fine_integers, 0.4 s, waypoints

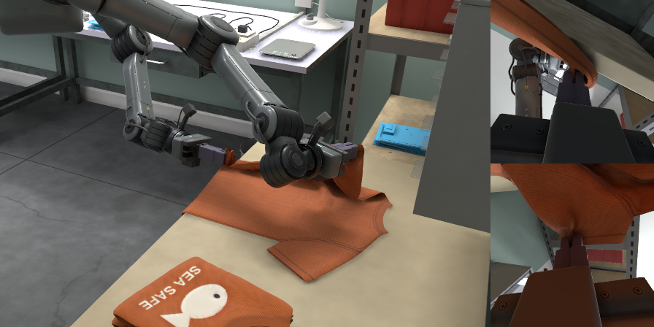R 582 -510 858, 90 40 -16, -40 91 0, 3. L 364 -316 773, 57 -82 5, 81 55 -23, 3. Base. Camera 25 -1396 1366, 30 83 -47, 95 -32 4
58213,-50967,85804,-3624,17027,3037,329,36403,-31640,77299,5707,14870,-9413,284,0,0,0

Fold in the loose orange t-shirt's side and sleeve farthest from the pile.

56348,-52929,83409,-3042,16976,2564,263,36408,-31611,77281,5721,14876,-9401,245,2,1,3
